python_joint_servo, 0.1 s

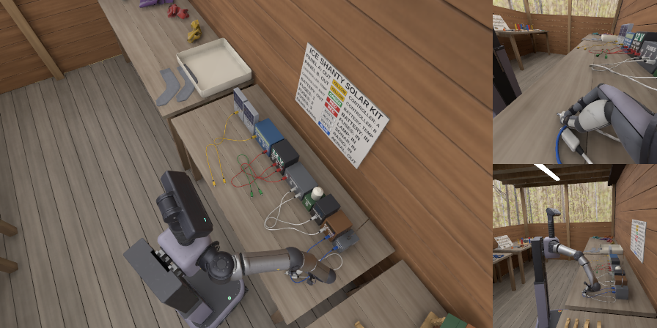R joints 84 35 -14 52 -138 91 67, 330 -335 821, -63 30 -71, 43 90 0, 0, tips 14 26 105, 16 34 102, 5 37 62, -8 34 55. Torso joints 832. Base. Camera -42 -375 2340, 38 35 -86, 69 -72 1
arm.servo_j([1.469, 0.604, -0.242, 0.903, -2.417, 1.594, 1.177])
arm.gripper.move(0.000)
arm.move_thumb(0.014, 0.026, 0.105)
arm.move_index(0.016, 0.034, 0.102)
arm.move_middle(0.005, 0.037, 0.062)
arm.move_ring(-0.008, 0.034, 0.055)
torso.move(0.832)
base.move(0.000, 0.000, 0.000)

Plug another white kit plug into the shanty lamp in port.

arm.servo_j([1.443, 0.607, -0.231, 0.883, -2.412, 1.588, 1.171])
arm.move_thumb(0.013, 0.041, 0.102)
arm.move_index(0.016, 0.033, 0.102)
arm.move_middle(0.005, 0.037, 0.061)
arm.move_ring(-0.008, 0.034, 0.054)
